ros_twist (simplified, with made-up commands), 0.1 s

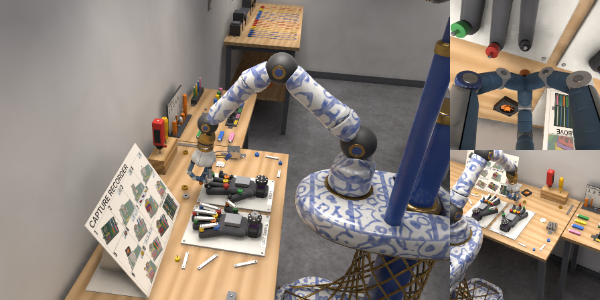R 584 -53 79, 10 0 -99, 21 98 2, 0, tips 0 -7 131, 7 3 132, -7 4 132. Base. Camera 289 1164 1013, 14 -83 -54, -98 -18 3

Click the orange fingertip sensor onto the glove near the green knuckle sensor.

twist: {linear: {x: -0.222, y: 0.051, z: 0.023}, angular: {x: -0.03, y: 0.19, z: 0.40}}
gripper: {position: 0.001}
thumb: {thumb_x: 0.000, thumb_y: 0.000, thumb_z: 0.000}
index: {index_x: -0.010, index_y: -0.005, index_z: -0.010}
middle: {middle_x: 0.000, middle_y: 0.000, middle_z: 0.000}
cmd_vel: {linear: {x: 0.000, y: 0.000}, angular: {z: 0.00}}
